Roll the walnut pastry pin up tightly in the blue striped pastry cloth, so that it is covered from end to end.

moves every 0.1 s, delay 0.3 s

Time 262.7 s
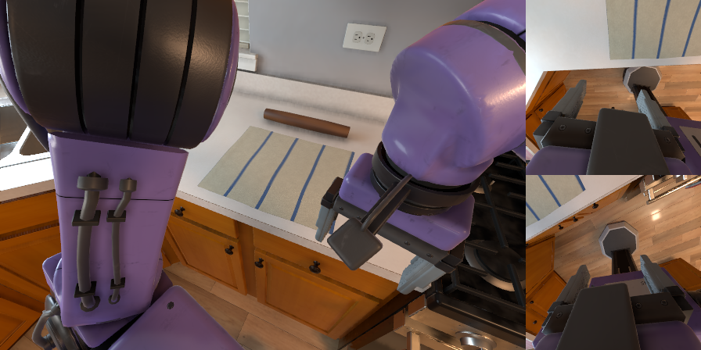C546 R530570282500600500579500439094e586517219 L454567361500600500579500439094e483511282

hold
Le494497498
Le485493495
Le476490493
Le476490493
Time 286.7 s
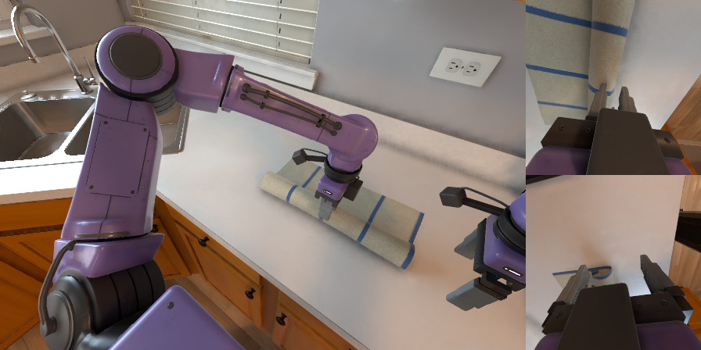C546 R585603288500600500440500420094e604528209 L540615333500600500440500420025e460533329

L515503519
L514501519
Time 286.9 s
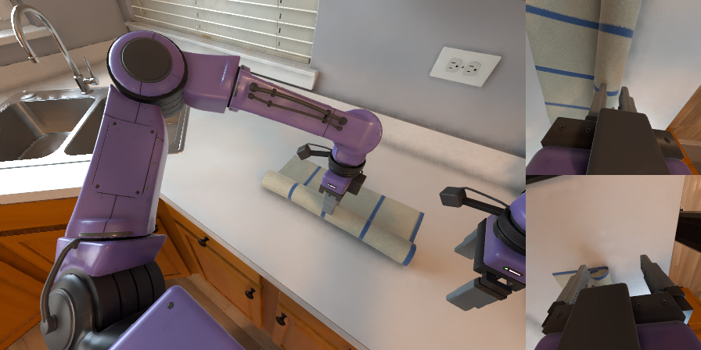C546 R585603288500600500440500420094e605528209 L542615336500600500440500420025e463534330

L514499520500500500497
L515500521
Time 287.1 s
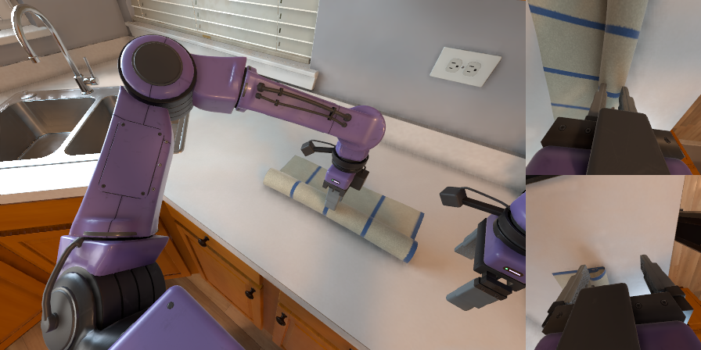C546 R585603288500600500440500420094e605528209 L545615340500600499439500420026e465536330

L516502521
L515501520
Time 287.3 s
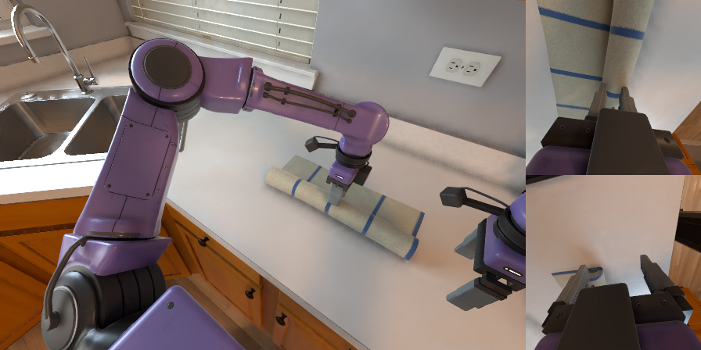C546 R586603288500600500440500420094e605528209 L548615344500600499439499420023e468537331

L509496513
L502489503e499499500
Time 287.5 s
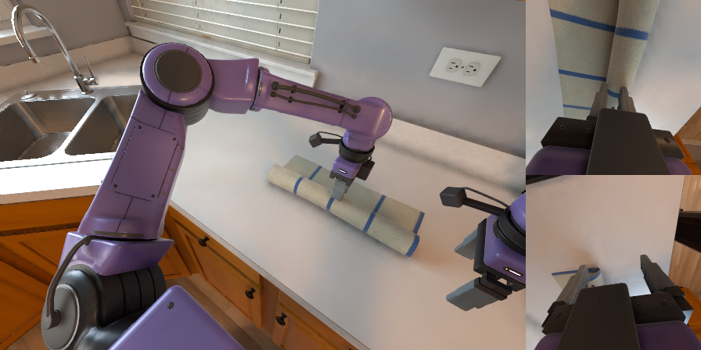C546 R585603288500600500440500420094e605528209 L550615346500600499439499420023e471538330

L491486489e486492499
L482489476
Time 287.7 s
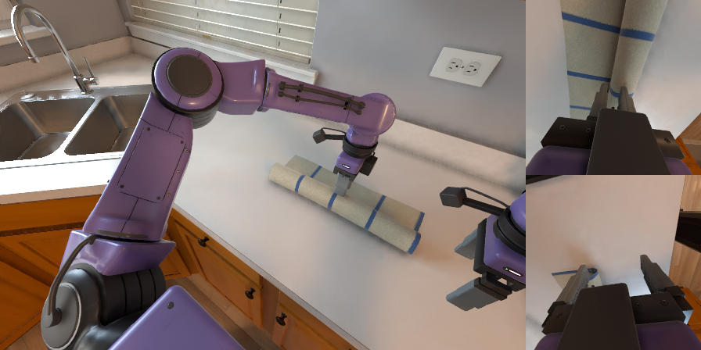C546 R585603288500600500440500420094e604528209 L552614349499600499439499420023e473539330

L476496468
L475500468
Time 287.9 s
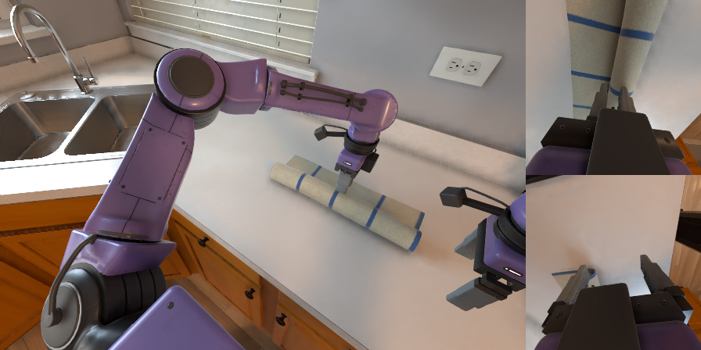C546 R585603288500600500440500420094e604528209 L551612348500600499439499420023e471538330

L482502477
L491502488
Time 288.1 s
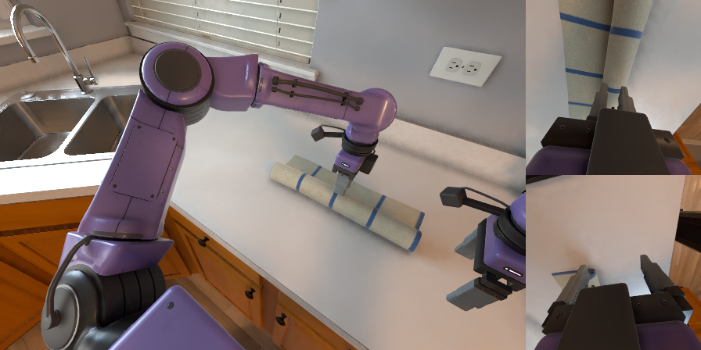C546 R586603288500600500440500420094e605528209 L546611342500600500439500420023e467536330

hold
hold
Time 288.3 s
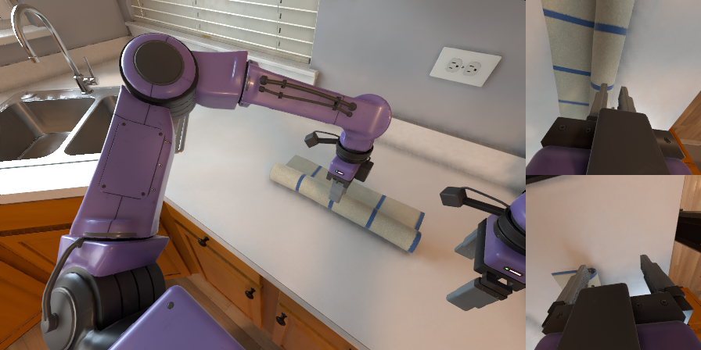C546 R586603288500600500440500420094e605528209 L543611338500600500439500420023e463534329

hold
L498503498
